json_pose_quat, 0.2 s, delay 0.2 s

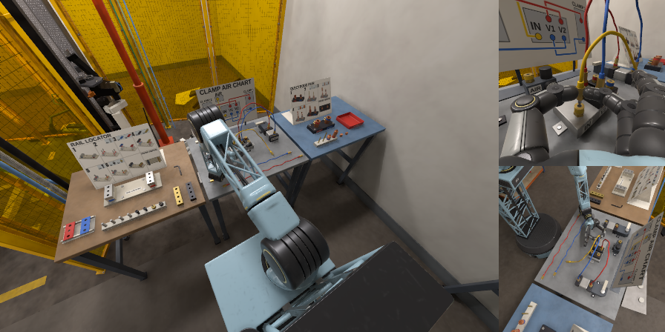R 842 -186 84, 66 -75 1, -75 -66 -1, 6, tips 0 -18 159, 30 96 175, 0 12 161, -30 105 172. Camera 8 166 929, 56 -31 -77, -49 -87 0
{"arm": {"position": [0.842, -0.186, 0.084], "rotation": [0.291, 0.640, -0.292, 0.648], "gripper": 0.006, "thumb": [0.000, -0.018, 0.159], "index": [0.030, 0.096, 0.175], "middle": [0.000, 0.012, 0.161], "ring": [-0.030, 0.105, 0.172]}}

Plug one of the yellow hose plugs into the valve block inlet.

{"arm": {"position": [0.841, -0.187, 0.070], "rotation": [0.291, 0.641, -0.292, 0.648], "gripper": 0.000, "thumb": [0.000, 0.000, 0.147], "index": [0.030, 0.095, 0.176], "middle": [0.000, -0.017, 0.139], "ring": [-0.030, 0.108, 0.170]}}
